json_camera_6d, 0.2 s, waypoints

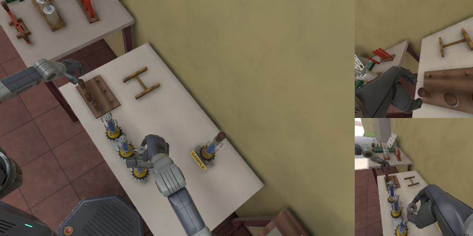R -120 111 874, -51 27 82, 15 -91 39, 12, tips 15 29 124, 15 66 125, 7 45 63, -10 43 56, -22 41 51. L -468 -192 1201, -10 38 92, -36 85 -39, 42, tips 15 -19 124, 24 -75 125, 7 -75 125, -10 -40 66, -21 -39 59. Base. Camera 1946, 10 -38 -92
{"right": {"position": [-0.120, 0.111, 0.874], "rotation": [-0.849, -0.321, -0.421, 0.148, -0.908, 0.393], "gripper": 0.012, "thumb": [0.015, 0.029, 0.124], "index": [0.015, 0.066, 0.125], "middle": [0.007, 0.045, 0.063], "ring": [-0.010, 0.043, 0.056], "little": [-0.022, 0.041, 0.051]}, "left": {"position": [-0.468, -0.192, 1.201], "rotation": [0.926, 0.373, -0.052, -0.362, 0.845, -0.393], "gripper": 0.042, "thumb": [0.015, -0.019, 0.124], "index": [0.024, -0.075, 0.125], "middle": [0.007, -0.075, 0.125], "ring": [-0.010, -0.040, 0.066], "little": [-0.021, -0.039, 0.059]}, "base": [0.000, 0.000, 0.000]}

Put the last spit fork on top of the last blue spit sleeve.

{"right": {"position": [-0.130, 0.125, 0.874], "rotation": [-0.851, -0.305, -0.427, 0.129, -0.910, 0.394], "gripper": 0.000, "thumb": [0.016, 0.045, 0.119], "index": [0.017, 0.051, 0.120], "middle": [0.007, 0.045, 0.063], "ring": [-0.010, 0.044, 0.055], "little": [-0.021, 0.041, 0.051]}, "left": {"position": [-0.468, -0.192, 1.201], "rotation": [0.926, 0.373, -0.052, -0.362, 0.845, -0.393], "gripper": 0.041, "thumb": [0.015, -0.019, 0.124], "index": [0.024, -0.075, 0.125], "middle": [0.007, -0.075, 0.125], "ring": [-0.010, -0.040, 0.066], "little": [-0.021, -0.039, 0.059]}, "base": [0.000, 0.000, 0.000]}
